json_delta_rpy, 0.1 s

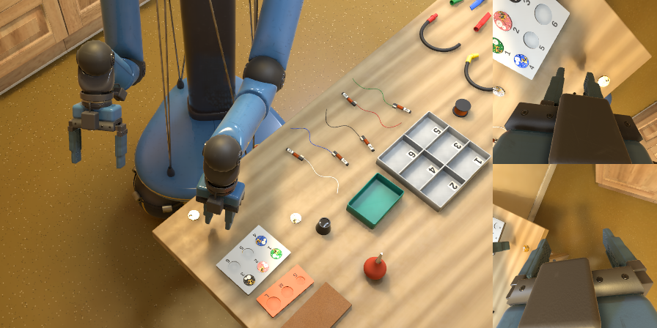R 511 -284 938, 63 -10 -77, -30 -95 -12, 94. L 637 -29 844, 15 -6 -99, -41 -91 -1, 37. Camera 1318 -63 2156, -53 7 -85, 11 99 2

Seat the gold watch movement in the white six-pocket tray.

{"left": {"position": {"x": -9.3, "y": -14.8, "z": -2.3}, "rotation": {"roll": 0.0, "pitch": -0.5, "yaw": -1.6}}}
